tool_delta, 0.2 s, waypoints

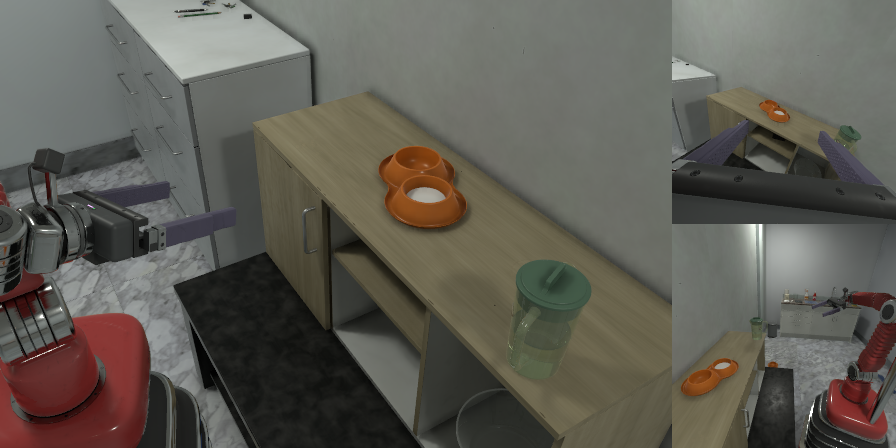R -204 495 691, 61 31 73, 78 -10 -61, 128. Camera 865, -1 61 79, 100 1 0

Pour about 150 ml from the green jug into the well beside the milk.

R506549525485502499500
